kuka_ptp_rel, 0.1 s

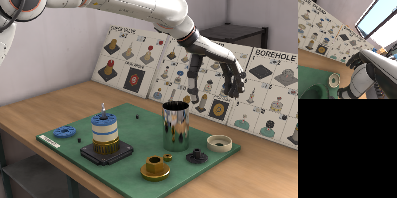R joints 4 30 77 -35 44 21, 809 -90 196, 1 -6 -100, 92 -39 3, 93, tips 21 9 177, 29 123 178, 6 123 178, -18 124 173, -39 126 155. Torso joints 484. Base. Camera -61 -712 594, 65 67 -36, 71 -71 -4

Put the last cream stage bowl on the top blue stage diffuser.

PTP_REL {A1 0.69, A2 2.15, A3 -0.15, A4 1.08, A5 -2.21, A6 1.23}
GRIP(93.2)
